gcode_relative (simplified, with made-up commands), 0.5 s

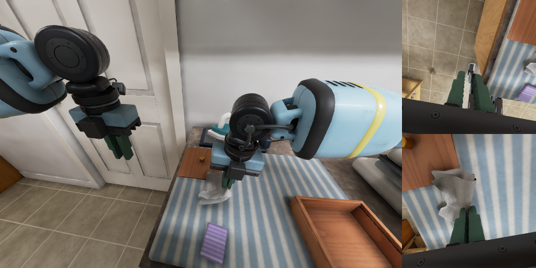R 452 -25 947, 1 9 -100, 1 -100 -9, 3. L 431 236 1043, -1 -1 -100, -1 -100 1, 15. Base. Head 8 35. Camera 220 13 1271, 81 12 -58, 15 -99 0

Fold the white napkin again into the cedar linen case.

T1 G91 G1 X-50.3 Y-66.0 Z20.0 A1.8 B0.2 C2.3 S0.0
T2 G91 G1 X0.1 Y0.2 Z0.0 A0.4 B0.1 C0.0 S15.3
